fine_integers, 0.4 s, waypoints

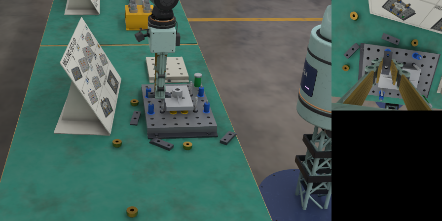R 737 160 114, 0 0 -100, 0 -100 0, 25. Camera 902 1644 904, -11 -86 -50, -99 11 3
73748,16029,11363,31397,18,22,2501

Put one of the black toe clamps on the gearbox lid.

73876,15995,9956,31405,17,26,0
